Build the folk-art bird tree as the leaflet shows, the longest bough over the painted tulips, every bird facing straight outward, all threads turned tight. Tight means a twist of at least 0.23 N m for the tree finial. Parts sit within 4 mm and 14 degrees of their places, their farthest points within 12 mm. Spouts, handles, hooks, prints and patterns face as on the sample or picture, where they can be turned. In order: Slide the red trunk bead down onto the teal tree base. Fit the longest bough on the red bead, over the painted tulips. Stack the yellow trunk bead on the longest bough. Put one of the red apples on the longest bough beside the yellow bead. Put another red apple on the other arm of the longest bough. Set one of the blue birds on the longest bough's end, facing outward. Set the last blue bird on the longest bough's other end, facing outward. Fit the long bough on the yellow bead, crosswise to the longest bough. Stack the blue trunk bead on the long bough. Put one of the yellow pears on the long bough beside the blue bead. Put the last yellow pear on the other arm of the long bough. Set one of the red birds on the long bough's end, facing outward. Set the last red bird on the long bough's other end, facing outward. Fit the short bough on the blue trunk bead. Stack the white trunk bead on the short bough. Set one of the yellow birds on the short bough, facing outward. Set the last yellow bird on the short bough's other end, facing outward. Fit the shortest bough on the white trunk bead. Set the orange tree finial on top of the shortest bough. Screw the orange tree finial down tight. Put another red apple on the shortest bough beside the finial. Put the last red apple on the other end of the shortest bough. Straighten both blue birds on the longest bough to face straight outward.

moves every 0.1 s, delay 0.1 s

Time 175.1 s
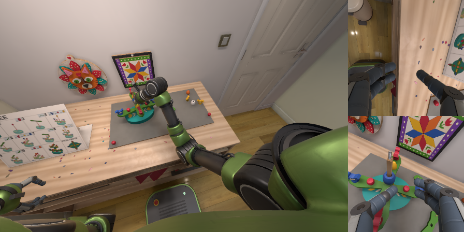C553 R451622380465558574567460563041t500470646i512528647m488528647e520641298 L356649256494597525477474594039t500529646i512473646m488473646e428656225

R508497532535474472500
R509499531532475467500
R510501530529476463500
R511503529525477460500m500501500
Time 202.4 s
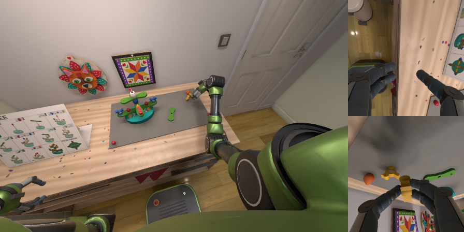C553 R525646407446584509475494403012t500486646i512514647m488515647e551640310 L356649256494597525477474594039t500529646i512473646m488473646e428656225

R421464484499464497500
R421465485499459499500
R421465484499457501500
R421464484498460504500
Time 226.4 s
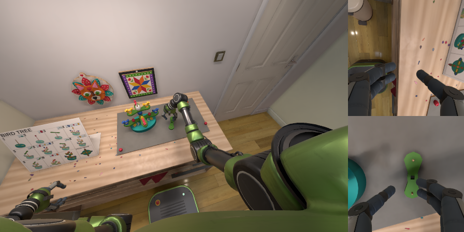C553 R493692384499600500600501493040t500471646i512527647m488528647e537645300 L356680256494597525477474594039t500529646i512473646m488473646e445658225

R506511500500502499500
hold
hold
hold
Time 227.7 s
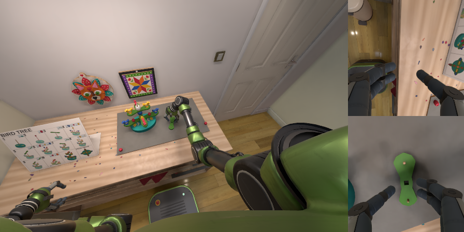C553 R495697384500600500600500490040t500471646i512527647m488528647e538645300 L356680256494597525477474594039t500529646i512473646m488473646e445658225

R501516499
R501516499
R500513499t500505500i500495500m500495500
R500508499t500506500i500494500m500494500
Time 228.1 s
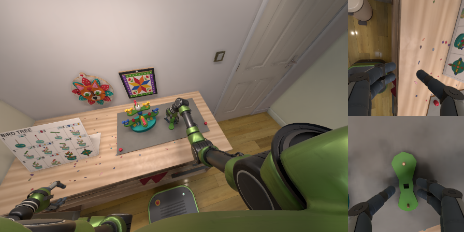C553 R495703384500600500600500490038t500472646i512527647m488527647e538645300 L356680256494597525477474594039t500529646i512473646m488473646e445658225

Rt500506500
Rt500506500i500494500m500494500
R501500499501501500500t500506500i500494500m500494500
Rt500507500i500494500m500494500
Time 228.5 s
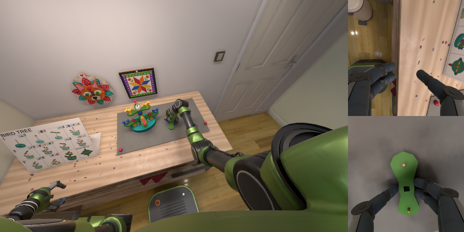C553 R495704384500600500600500490027t500477646i512521647m488521647e538645300 L356680256494597525477474594039t500529646i512473646m488473646e445658225

Rt500503499i500498499m500498499
R502501500500500500500t500507497i500496498m500496498
Rt500511496i500493497m500493497
Rt500513495i500491497m500491497
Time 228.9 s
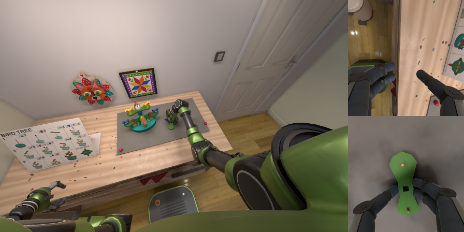C553 R495704384499600500599501489024t500478646i512520647m488519647e538646300 L356680256494597525477474594039t500529646i512473646m488473646e445658225

hold
Ri500491497
R501499499
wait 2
R501496499
R501490499
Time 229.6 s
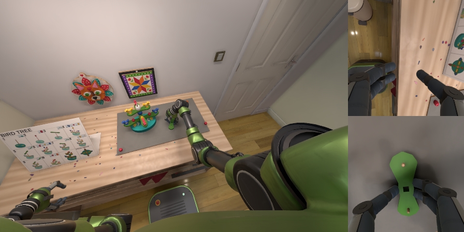C553 R495704384500600500599500490023t500479645i512519647m488519646e538646299 L356680256494597525477474594039t500529646i512473646m488473646e445658225

R499477499
R496462499
R487443499500497500500
R478430499500494500500
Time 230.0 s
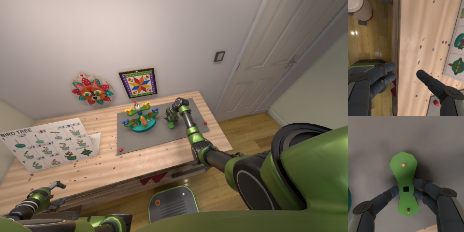C553 R494696384500600500599501490023t500479645i512519647m488519647e537645300 L356680256494597525477474594039t500529646i512473646m488473646e445658225

R468422498500489500500
R463420498500485500500
R461420498500481500500
R461420498501479500500
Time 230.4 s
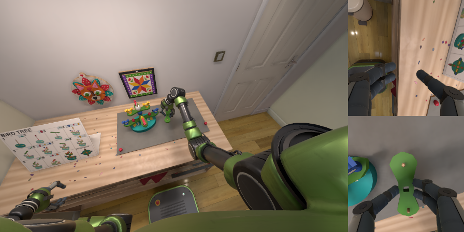C553 R482668384500600501600500505023t500479645i512519647m488519647e530639308 L356680256494597525477474594039t500529646i512473646m488473646e445658225

R459421497503478501500
R455424497505477502500
R446434496505478502500
R436447496503479501500
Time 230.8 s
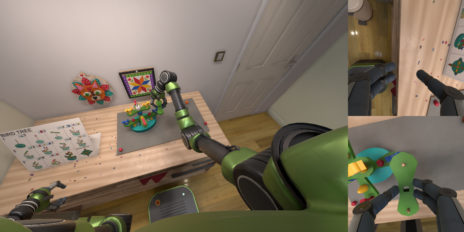C553 R470646383498600504596501527023t500479645i512519647m488519647e520628317 L356680256494597525477474594039t500529646i512473646m488473646e445658225

R426466497499483499500
R424482498496487497500
R434497497495491497500
R451505497
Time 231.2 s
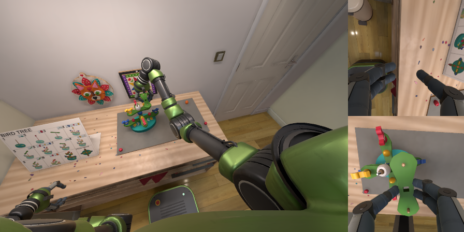C553 R446635383499600503590500544023t500479645i512519647m488519647e505610322 L356680256494597525477474594039t500529646i512473646m488473646e446658225

R471508498
R487508499
hold
hold
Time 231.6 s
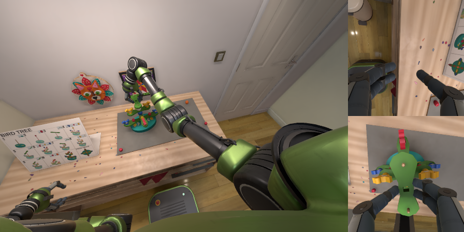C553 R436638382500600501588500547023t500479645i512519647m488519647e501605323 L356680256494597525477474594039t500529646i512473646m488473646e446658225

hold
hold
hold
R501499499
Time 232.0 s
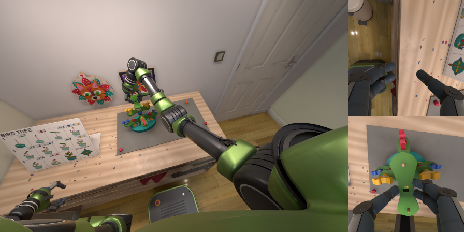C553 R436638382500600501588500547023t500479645i512519647m488519647e501606323 L356680256494597525477474594039t500529646i512473646m488473646e446658225

R501500499
R501502499500500499500
R501505499
R501507499
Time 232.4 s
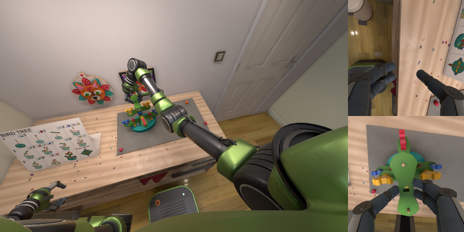C553 R436639382501600501588499547023t500479645i512519647m488519647e501605323 L356680256494597525477474594039t500529646i512473646m488473646e446658225

R501509499
R501511499
R501512499
R502513499
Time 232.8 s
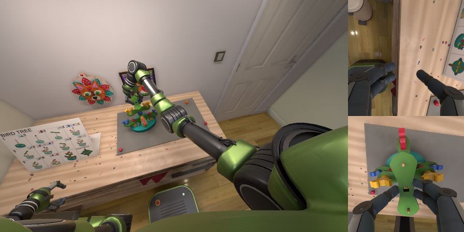C553 R436643382501600501588499547023t500479645i512519647m488519647e501606322 L356680256494597525477474594039t500529646i512473646m488473646e446658225

R502512499
R502509499
R501505499
R501503499
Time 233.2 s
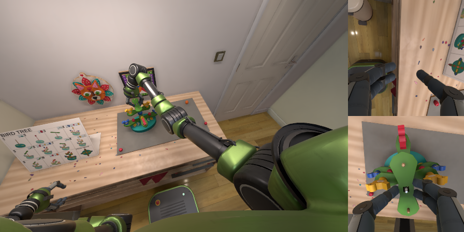C553 R436646382501600501588499547023t500479645i512519647m488519647e502607322 L356680256494597525477474594039t500529646i512473646m488473646e446658225

R501502499500499500500
hold
hold
hold
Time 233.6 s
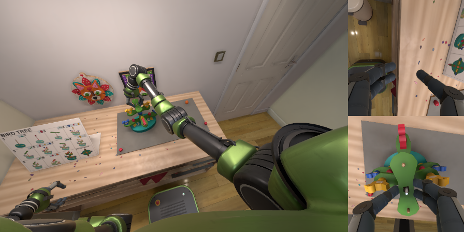C553 R436647382501600501588499548023t500479645i512520647m488519647e501607322 L356680256494597525477474594039t500529646i512473646m488473646e446658225

Rt500508498i500492498m500493498
R502498499t500503499i500497499m500498499
R501497499t500499500i500501500m500501500
Rt500498500i500502500m500502500
R501496499t500497500i500503500m500503500
R502494499t500496500i500504500m500504500
R502487499t500495500i500506500m500506500
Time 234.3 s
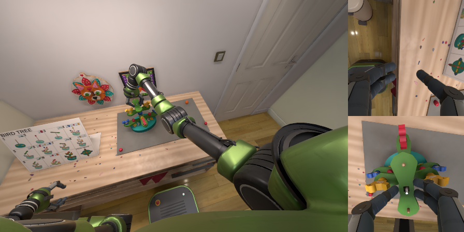C553 R436646382501600501588499548029t500476645i512522647m488522647e501607322 L356680256494597525477474594039t500529646i512473646m488473646e446658225

R505482502t500496500
R517485515501501500500t500497500
R532494531502503499500
R546510545505506499500
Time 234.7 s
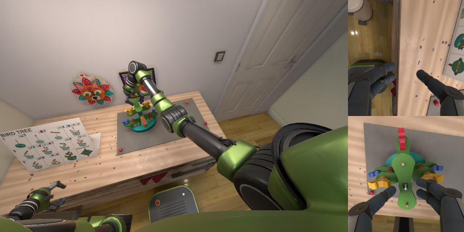C553 R439642386501600502588498547039t500472646i512528647m488527647e503605324 L356680256494597525477474594039t500529646i512473646m488473646e446658225

R553522553507508498500t500498500i500501500m500501500
R556531556511512498500
R557534556513515498500t500499500m500501500
R557535555517518499500
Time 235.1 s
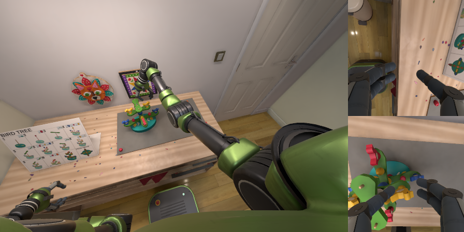C553 R454649402503600509592493538041t500470646i512528647m488528647e511605329 L356680256494597525477474594039t500529646i512473646m488473646e446658225

R559536553519519500500
R562537549520520501500
R566537544521521501500
R571537536522521502500
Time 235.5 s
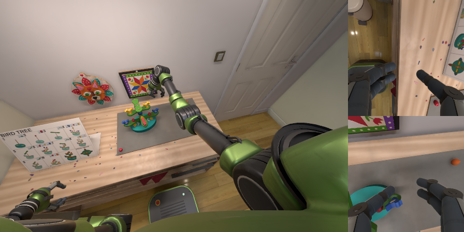C553 R473661420507596527598488516041t500470646i512528647m488528647e521615328 L356680256494597525477474594039t500529646i512473646m488473646e446658225

R575536529522520503500
R577536524521519504500
R578536522519517505500
R578536521517514505500
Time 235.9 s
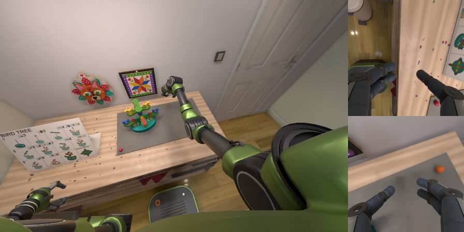C553 R496673431512588546599491491041t500470646i512528647m488528647e533629320 L356680256494597525477474594039t500529646i512473646m488473646e445658225

R577536521515512504500
R570534519511509503500
R559532516508506502500
R542526511
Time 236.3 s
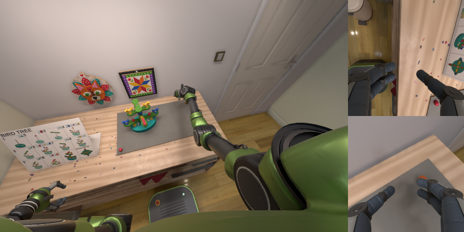C553 R520684439515580558597498477041t500470646i512528647m488528647e543634317 L356680256494597525477474594039t500529646i512473646m488473646e445658225

R527520506
R514512502
R507507500
hold
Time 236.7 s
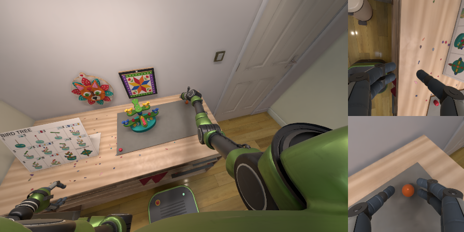C553 R529691441515579560597500476041t500470646i512528647m488528647e545633319 L356680256494597525477474594039t500529646i512473646m488473646e445658225

hold
hold
hold
R499505500
R498512500
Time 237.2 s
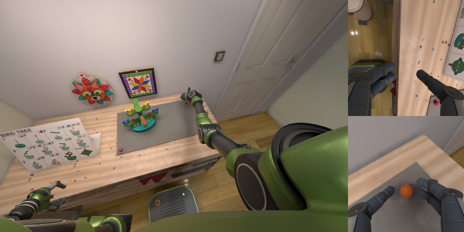C553 R530692441515579560597500476041t500470646i512528647m488528647e546632319 L356680256494597525477474594039t500529646i512473646m488473646e445658225

R498520500
R499524500501500501500
R500523499
R501518499t500504500i500495500m500495500
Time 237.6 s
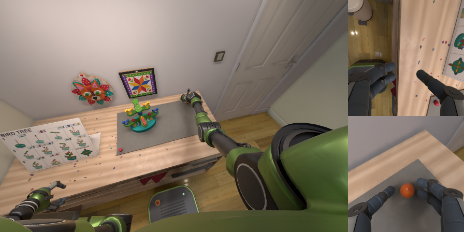C553 R529698442515579560597500476041t500470646i512528647m488528647e545630322 L356680256494597525477474594039t500529646i512473646m488473646e445658225

R501511498500500500500t500505500i500494500
Rt500505500m500494500
Rt500505500i500494500m500494500
Rt500505500i500494500
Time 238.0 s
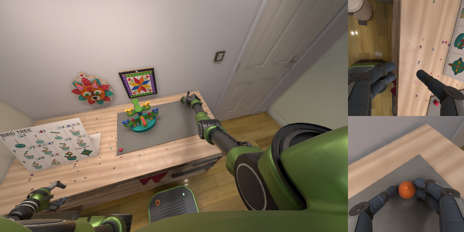C553 R529702442515579560597500476031t500475646i512522647m488524647e545628323 L356680256494597525477474594039t500529646i512473646m488473646e445658225

Rt500505500i500494500m500494500
Rt500505500i500494500m500493500
Rt500500499i500499499m500493499
Rt500502499i500497499m500497499
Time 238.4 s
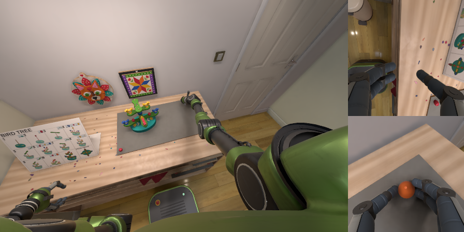C553 R529702442515579560597500476026t500478646i512519647m488522648e545628323 L356680256494597525477474594039t500529646i512473646m488473646e445658225

Rt500506498i500494498m500495498
Rt500510497i500492497m500493497
Rt500510497i500492497m500491497
Ri500492497
R500500498
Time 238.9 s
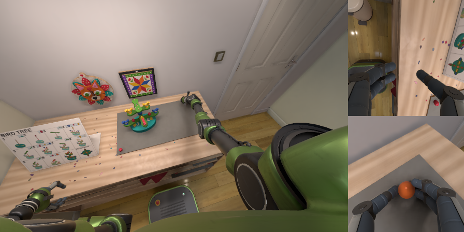C553 R529702442515579560597500476023t500479645i512518647m488521647e545628323 L356680256494597525477474594039t500529646i512473646m488473646e445658225

hold
Ri500492498
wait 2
R500497498 L505498504t500494500i500504500m500505500
R500493498 L510496511501500500500
R500484499 L521491525502501499500t500494500i500504500
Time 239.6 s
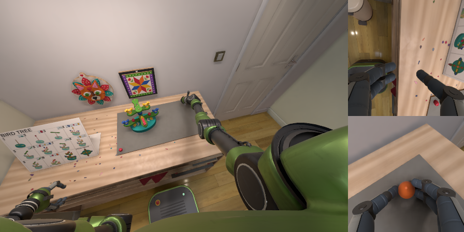C553 R529702442515579560597500476023t500479645i512518647m488521647e545629323 L357680257494597525477474594035t500526646i512474646m488475646e446658225

R497473499t500506498i500494498m500494498 L531487537505503498500t500499499i500500501m500501500
R482460494 L542484549510506497500t500496499i500503500m500503500
R464452487 L548481557515508496500t500499500m500502500
R445450481t500507498 L552481561521511494500t500497500i500502500
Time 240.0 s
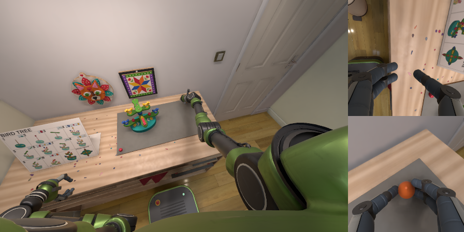C553 R526693441515579560597500476024t500479645i512518647m488521647e543633318 L366676269497595531480469593027t500522645i512477647m488478646e453657224

R433453477 L553480563525513493500t500501500i500501500
R427457475t500508498i500493498 L554480563530514493500t500501500
R425459475t500507498i500494498m500495499 L554480563533515493500
R425460475499499500500 L554481563537515494500
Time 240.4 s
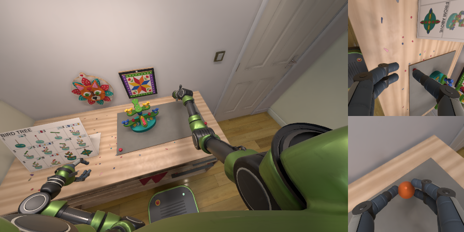C553 R505678434515579560597500476024t500479645i512518647m488521647e535637312 L384669291509583555489446583026t500522645i512478647m488479646e461656220

R426459474498496500500 L554481563539514495500
R429458470494487499500 L553481563540513496500
R433459465490476498500 L553482564539511497500
R442461462487464498500 L553482564538509498500
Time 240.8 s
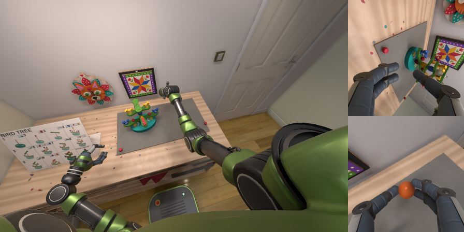C553 R481665425511581558599499483024t500479645i512518647m488521647e525634312 L401662313524553581498417555026t500522645i512479647m488479646e463655214

R450464461487455498500t500508498i500493498m500493498 L554482565536507498500
R458467461489450500500t500509498i500492498 L554482565533505498500
R464470461492448502500m500492498 L554482566529504499500
R467472461497447504500t500509497 L551483565523502499500
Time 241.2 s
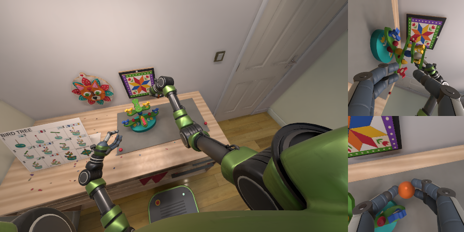C553 R462653411485588545593497537023t500479645i512518647m488521647e522628317 L421655337532515593500401516026t500522645i512479647m488479646e454657213

R468472461502447507500i500492497 L547484562517501500500
R465471458507448509500 L538488551510500500500
R463469456511451511500 L528491539
R460469453509457510500 L517495525502500500500
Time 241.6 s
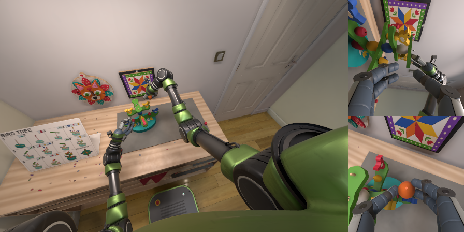C553 R452645399459585533563500578023t500479645i512518647m488521647e520625319 L433651354533501594500400501026t500522645i512479647m488479646e446658222

R460471453506465508500 L509497514
R466478461501476504500 L504498506
R475488471499486502500
R485496482498494500500t500506498i500494498m500494498
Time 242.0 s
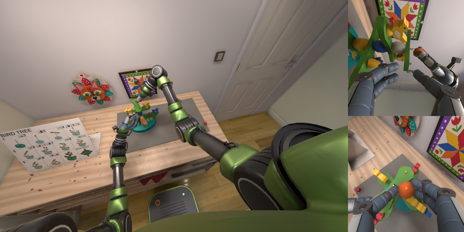C553 R438636384442579519529498596023t500479645i512518647m488521647e515622319 L436650359533500594500400500026t500522645i512479647m488479646e445658225

R493500490498498500500
R497501495
hold
hold
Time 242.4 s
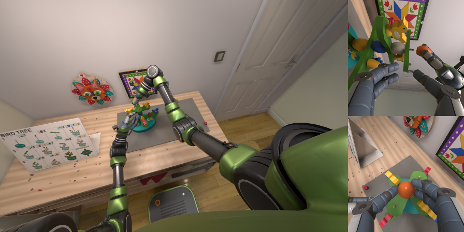C553 R436637381442580517527500596024t500479645i512518647m488521647e514622318 L436650359533500594500400500026t500522645i512479647m488479646e445658225

R501499499
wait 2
R502502500 L502500504
R502505501501500500500 L504500509
R502508501 L506500516
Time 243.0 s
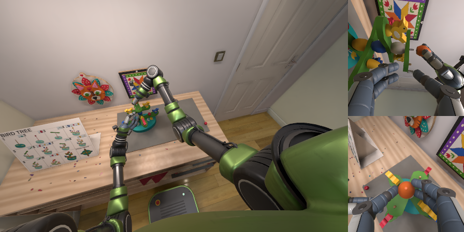C553 R436637381442580517527500596024t500479645i512518647m488521647e514622318 L437650361533500594500400500026t500522645i512479647m488479646e444658226

R501509501 L508500519
R501508500 L507500518
R501508499 L506499514t500496500i500504500m500504500
R501506498 L504499508i500505500
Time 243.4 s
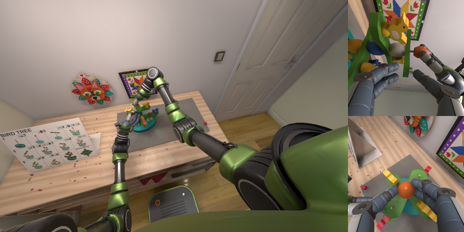C553 R436640382442579517527499596024t500479645i512518647m488521647e515623318 L438650366533500594500400500026t500522645i512479647m488479646e443658231

R501505498 Lt500496500i500505500m500505500
R501503499 Lt500496500i500505500m500505500
Lt500496500i500505500m500505500
R501500499 Lt500496500i500505500m500505500
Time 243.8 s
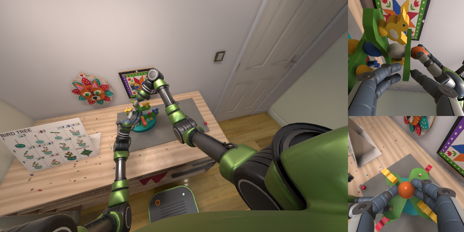C553 R436642382442579517527499596024t500479645i512518647m488521647e515623318 L439650368533500594500400500015t500517645i512484647m488485646e443658232

Lt500496500i500505500m500505500
Lt500496500i500505500m500505500
Lt500499500i500501500m500501500
Lt500496498i500503498m500503498
Rt500509498i500493498 Lt500493496i500505497m500505497
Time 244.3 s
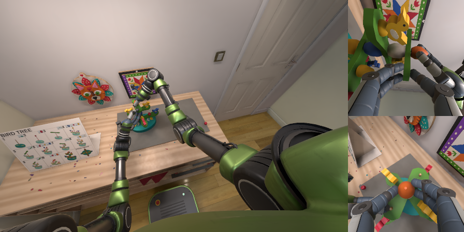C553 R436642382442579517527499596024t500479645i512518647m488521647e515623318 L439650368533500594500400500009t500514646i512488647m488488647e443658232

Rt500509497m500493498 Lt500491496i500507497m500506497
Rt500510497i500492498 Li500506498
L502500500m500506498
hold
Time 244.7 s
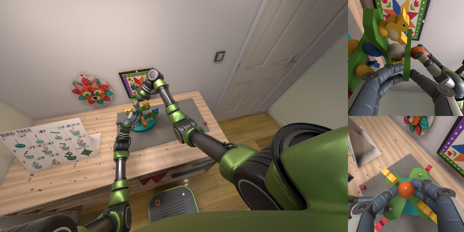C553 R436642382442579517527499596023t500479645i512518647m488521647e515623318 L439650368533500594500400500008t500513645i512489646m488488646e443658232

hold
hold
Lt500489496i500508497m500509497
Lt500480490i500516493m500516493
Lt500470482i500524487m500524487
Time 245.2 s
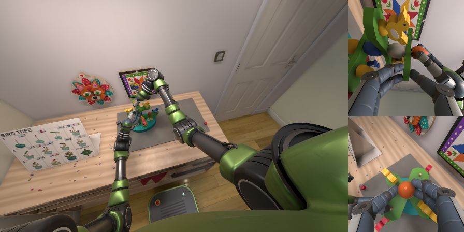C553 R436642382442579517527499596023t500479645i512518647m488521647e515623318 L439650368533500594500400500007t500513645i512489646m488489646e443658232

Lm500524487
Li500523488m500524487
hold
hold
R501500498500513500500t500505499i500496499m500496499
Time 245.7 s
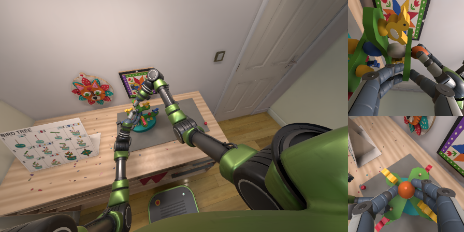C553 R436642382442579517527499596023t500479645i512518647m488521647e515623318 L439650368533500594500400500006t500512644i512490646m488489646e443658232

R500500497499528500500t500501500i500499500m500499500
R499500496499548500500t500501500 L501499499
R497501495499563500500i500499500m500499500
R496501495500573500500i500499500m500499500
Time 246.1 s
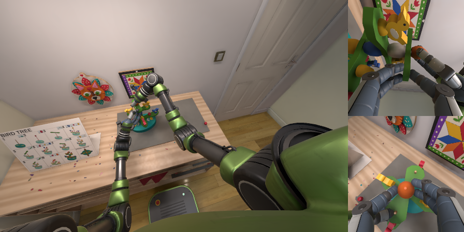C553 R436642382455580539564499577025t500478646i512519647m488521647e516633308 L439650368533500594500400500006t500512644i512490646m488489646e443658232

R495500496501577501500
R495498497502578501500
R495497499502577501500
R495497500502574501500t500503499i500498499
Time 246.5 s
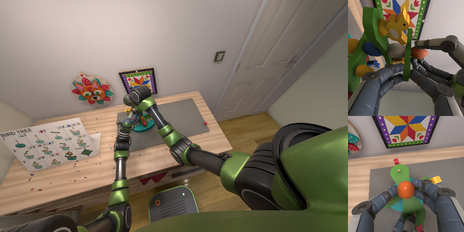C553 R436643382501581559600498502025t500477646i512519647m488521647e508637296 L439650368533500594500400500006t500512644i512490646m488489646e443658233

R495496500503568501500t500499499i500502499m500504500
R496496500503552501500t500498499i500504499m500505499
R497496497502532501500t500497499
R498497495500505501500t500498500i500503500
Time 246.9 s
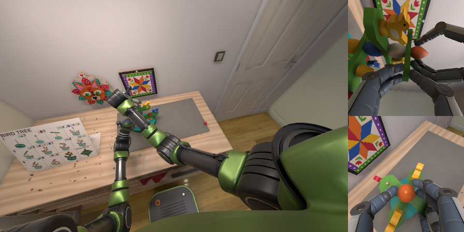C553 R435643382537580548580498441032t500475645i512522646m488526647e495627296 L439650368533500594500400500006t500512644i512490646m488489646e443658232

R501498496497482500500t500499500i500503500m500499499
R505499498494460500500t500500501m500499500
R507499499492445499500m500498500 Lt500473484i500524487m500525487
R507498500491435499500
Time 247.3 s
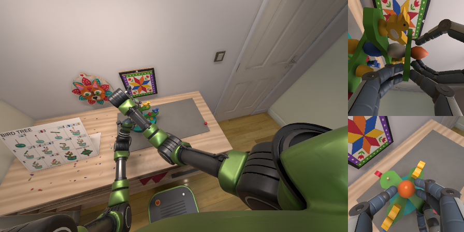C553 R436643382516583553598494479033t500475645i512524646m488525646e502632296 L439650368533500594500400500006t500512644i512490646m488489646e443658232

R506498501491431499500
R505497501491429500500
R504498501490429500500
R504497501490432500500
